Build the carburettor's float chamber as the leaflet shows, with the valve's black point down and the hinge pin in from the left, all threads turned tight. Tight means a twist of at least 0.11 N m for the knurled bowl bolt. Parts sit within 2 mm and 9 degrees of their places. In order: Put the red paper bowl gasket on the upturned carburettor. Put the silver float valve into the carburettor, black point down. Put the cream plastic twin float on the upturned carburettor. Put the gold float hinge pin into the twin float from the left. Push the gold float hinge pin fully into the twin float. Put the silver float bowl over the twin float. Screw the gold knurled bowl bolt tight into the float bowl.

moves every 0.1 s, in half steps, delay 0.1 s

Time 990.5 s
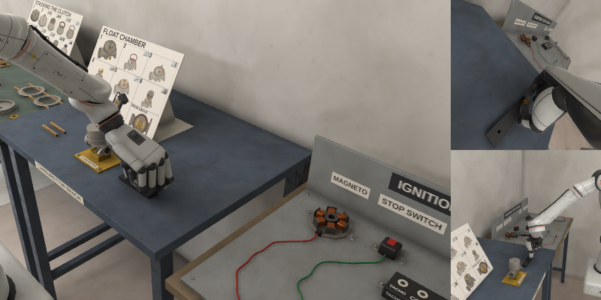C530 R453675493500600500593500463003t524548655i525583657m509562606r486557594l470555585e389549424

Rt501504499r500500496
Rm500500495r500500496l501501496
Ri500497499m500500495r500500496
R500496498t500504499i500496499r500500496l501501497
R500492498m500500496r500501496l500501497
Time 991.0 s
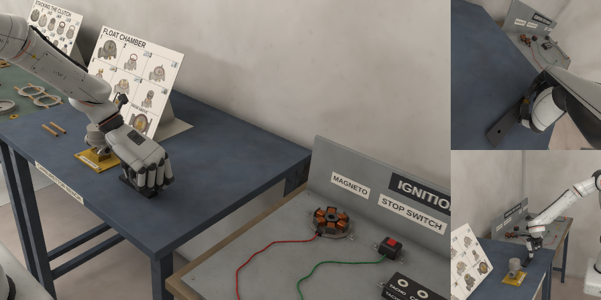C530 R453675493500600500593500463002t525549654i526583656m509561597r486557587l470557578e389549424

R500486498m500500496r500501496l500501497
R500484498
R500484498t501505498m500501496r499501496l500501497
R502488498
R502492498
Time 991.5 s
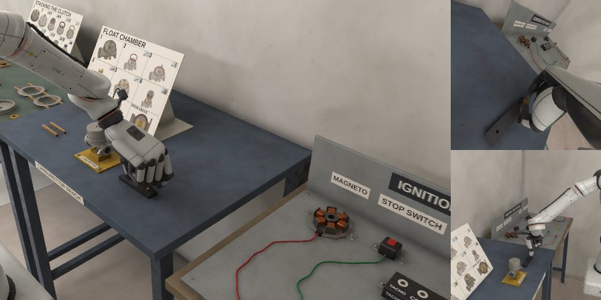C530 R453671493500600500593500463002t524549654i526582656m509562591r486558581l469559574e389548422

R500494498i501496498m500502498r500502499l500500499
hold
hold
hold
R500494500
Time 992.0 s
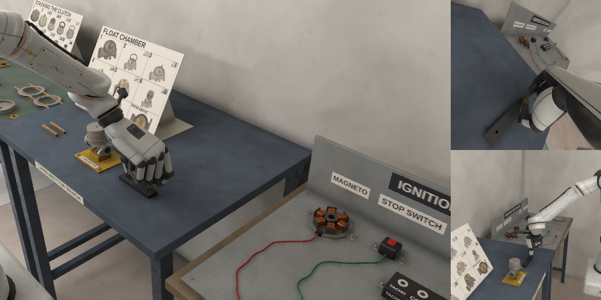C530 R453670493500600500593500463003t525549654i526582656m509564589r486560580l469559572e388548422

R498486504500498500500
R495472518502494500500
R490460535506488500500
R481446553508480498500
R473436565508474498500
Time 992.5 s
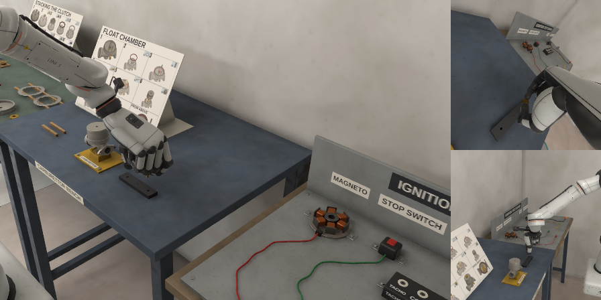C530 R452665498500600502595500467003t525549654i526582656m509564589r486560580l469559572e387548420

R462430574508470498500
R454428578508466498500
R442432579508460498500
R434440573504456498500
R419454566500452498500
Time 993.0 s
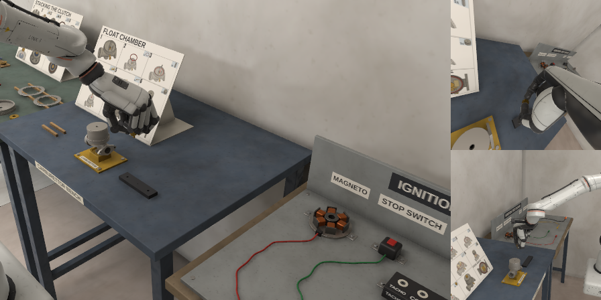C530 R439646520502600508600498501003t525549654i526582656m509564589r486560580l469559572e383547416

R409468561496450498500
R410488549494452496500
R420506534492456496500
R437518521494466498500
R457522512496478500500
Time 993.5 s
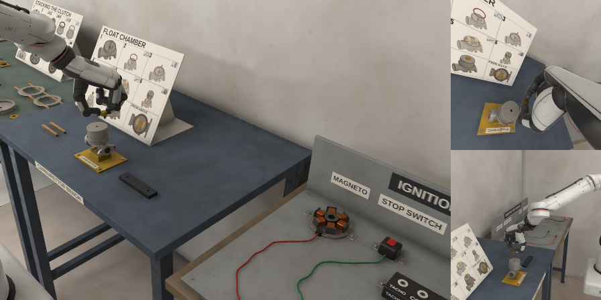C530 R416641534504600502590495542003t525549654i526582656m509564589r486560580l469559572e381546416

R478522503498488502500
R492516498500494502500
R500508496
hold
hold
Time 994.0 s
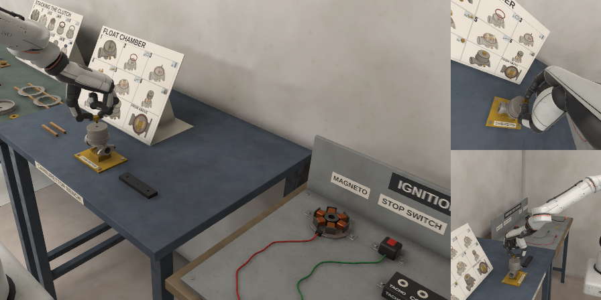C530 R412646535504600501587496550003t525549654i526582656m509564589r486560580l469559572e380547417

hold
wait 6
R502502496
R502506496
R502508496500500498500
R500508498
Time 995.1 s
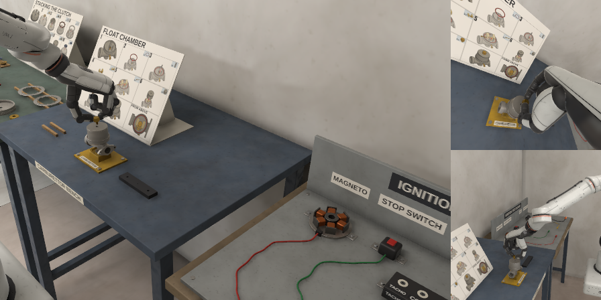C530 R412647535504600501587496550003t525549654i526582656m509564589r486560580l469559572e380547417

R500508498
R502508496
R502508496
R500508498
R500506498
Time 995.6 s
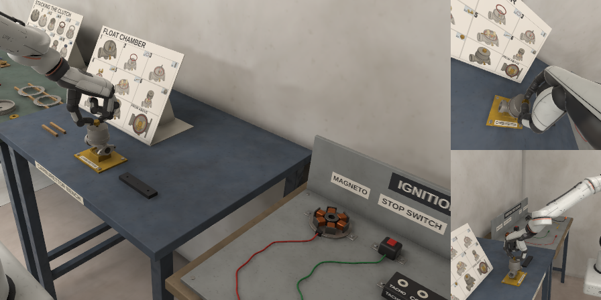C530 R412649535505600501587496550003t525549654i526582656m509564589r486560580l469559572e380547418

R502504498
hold
R502498498
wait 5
Ri500496499r499501499
R502500496500500506500t500502499i500498499r500501500
R500500498499500510500t500499500i501500500r500499500
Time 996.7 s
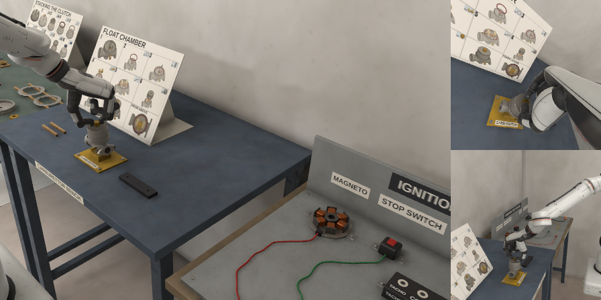C530 R412650535505600501587495550002t525550654i526583657m509564589r486560580l469559572e380547419

R496500500i500501500r500499500
R488500503t500498500i500502500
R486500497t500498500
R489498489i500501499
R497498482
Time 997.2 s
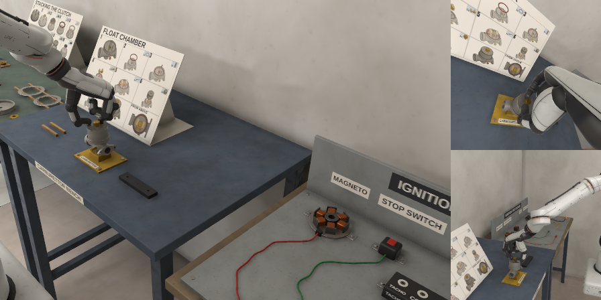C530 R410650536500600500587500550007t525548654i525587657m509564589r486560580l469559572e380547419

R505500476
R509500472i500495498
R509500476i500493497
R522498495i501492497
R535498516
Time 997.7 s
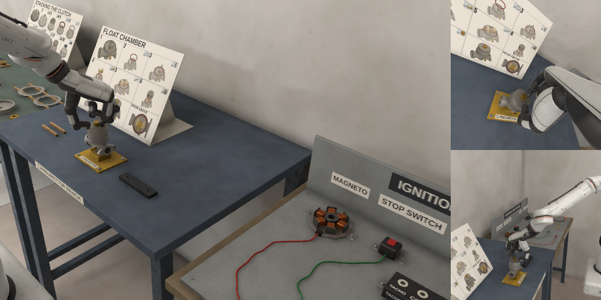C530 R411650531500600500587500550009t524546654i525589657m509564589r486560580l469559572e380546415

R523498521i500499499m500499502r500500501l500499501
R499498516i500503501m500499507r500499506l501498505
R487496517m500499507
R487498521m500499505r500499505l501499504
R493498522t504504499m500499502
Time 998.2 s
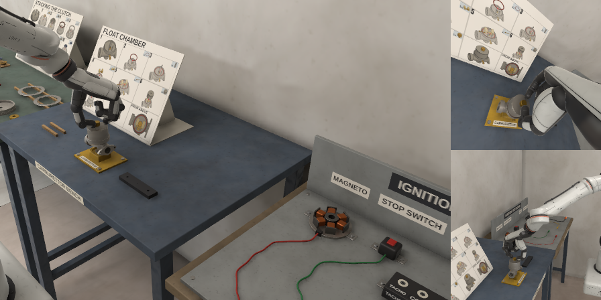C530 R414650535500600500587500550010t522543655i526586656m509563595r486559585l469557577e381547419

R493498520t504506499
R480498501t503507498
R467498480
R479496473t499500500m500500503r500499502l500500502
R501498478t499498501m500500506r500499504l501498504
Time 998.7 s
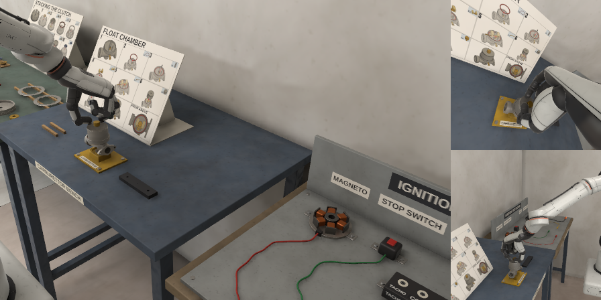C530 R409650537500600500587500550004t526549654i526587656m509562597r486558587l469557578e380547420

R515500477i499499500r500500503
R516500469t499498501r500500503l501500502
R512500467t499499500l500501501
R509500476i500495498
R522500497i501494498
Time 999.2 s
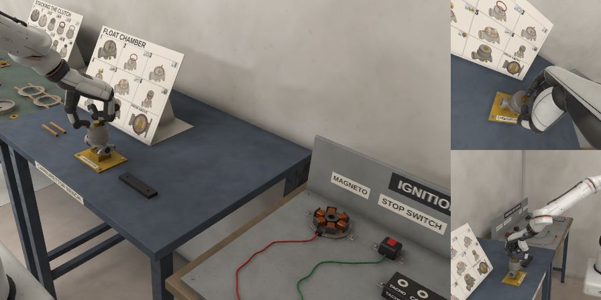C530 R411650532500600500587500550009t524546655i524591658m509562603r486557591l470556582e380546416

R535498516
R523498521i500499500m500500501
R499500516i500501500m499500502r500500501l501500501
R487498517t502502500
R487498519t504503499i500501500
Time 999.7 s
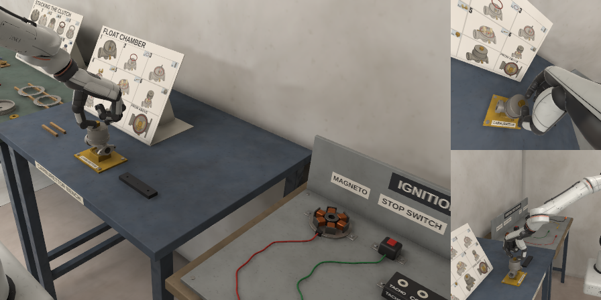C530 R415650534500600500587500550009t521544655i525586656m509562603r486557592l469556583e381547418

R491498522
R493500520t505505498
R480500501t503506498
R467498480
R479496473t499500500r500500501l500500501
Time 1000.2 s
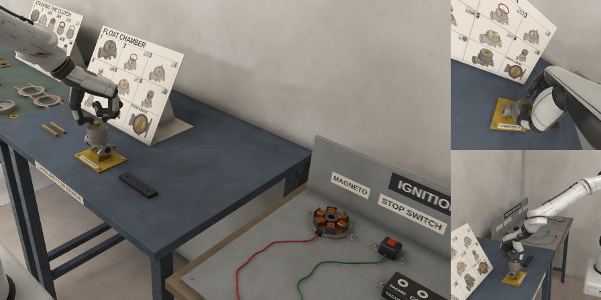C530 R411651539500600500587500550006t526547654i525587656m508562604r486557593l470556583e380548422

R501498478t498498501m500500501
R515500477
R516500469
R512500467i499496499
R509500476i500494498
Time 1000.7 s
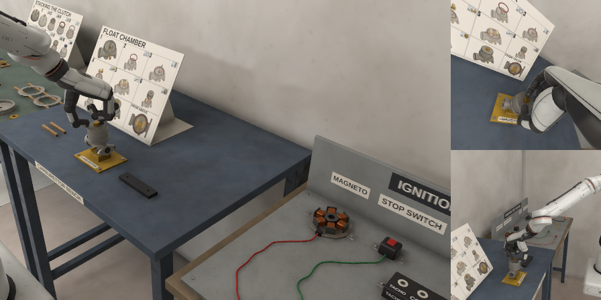C530 R410650534500600500587499550009t525546654i525592658m509562605r486557593l470556584e380547417

R522500497i500494498
R535498516i500495498
R523498521i500498500
R499500516i500501500
R489498517
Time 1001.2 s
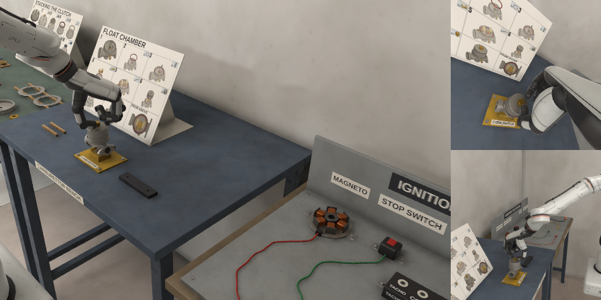C530 R415650534500600500587500550009t523544655i525586656m509562605r486557593l470556584e381547418

R489498519t503503499i500501500
R491500522
R491500520t504505499
R480500501t503506498
R467498480
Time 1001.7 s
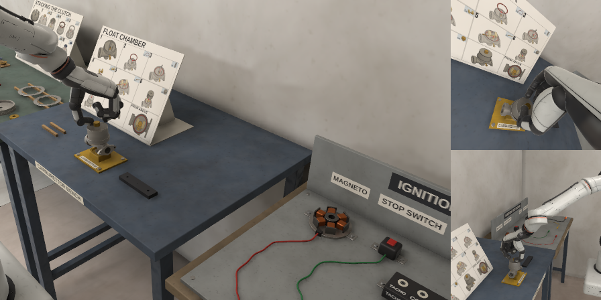C530 R412650539500600500587500550009t525544655i525588656m509562605r486557593l470556584e381548422

R479496473t499500500
R501498478
R515500477t499498501
R517500471
R512500469i499495499
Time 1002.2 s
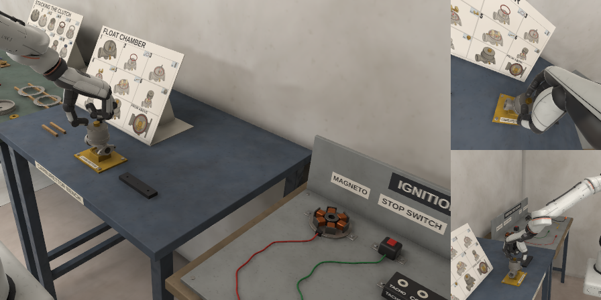C530 R409650535501600500586499550008t525547654i525591657m509562605r486557593l470556584e380547418

R509500476
R522500495i500494498
R535498516i500495498
R523500521i500498499
R499500516i500501500
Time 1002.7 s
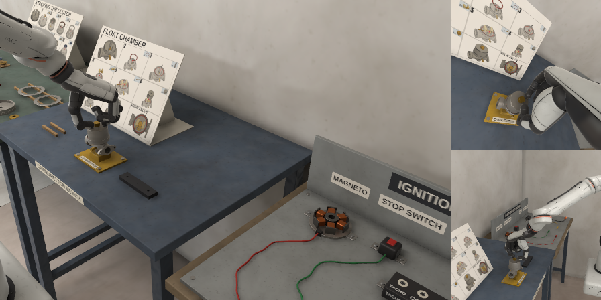C530 R415650533500600500587500550007t525546655i525587656m509562605r486557593l470556584e381547416

R487498517
R487498519t502503499
R493498520t503504499
R493498520t503505499
R480500501
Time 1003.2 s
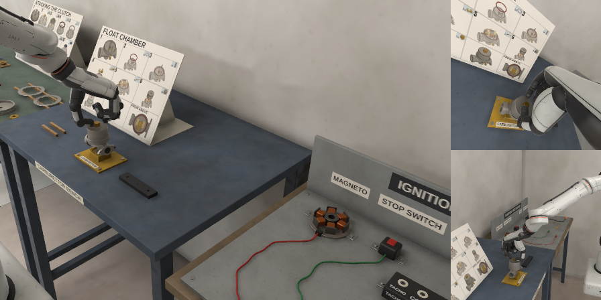C530 R413650537500600500587500550011t523542655i525588656m509562605r486557593l470556584e381548421

R467500480t501505498
R479496473t499500500
R501498478t499498500
R515500477
R519500471
